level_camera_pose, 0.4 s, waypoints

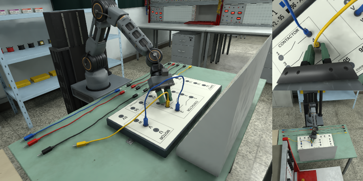R 106 372 620, 21 79 -58, -94 0 -34, 22. Base. Camera 431, -2 46 89, 100 5 0
R526593405521579442406500466022 B500500500

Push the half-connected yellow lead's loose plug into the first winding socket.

R523586409522582447408500461022
